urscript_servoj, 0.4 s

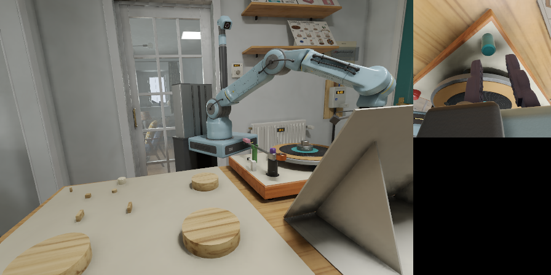R joints 3 58 3 59 -23 74 -53, 730 -16 118, 0 0 -100, 54 -84 0, 29. Torso joints 591. Base. Camera 827 -788 287, -73 65 -19, 67 74 -5
servoj([0.0439, 1.0116, 0.0481, 1.0377, -0.4081, 1.2866, -0.9283])
rq_move(154)
set_torso([0.591])
set_base([0.000, 0.000, 0.0000])

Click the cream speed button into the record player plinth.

servoj([0.1457, 0.8367, 0.0516, 1.3399, -0.3745, 1.1578, -0.9516])
rq_move(132)
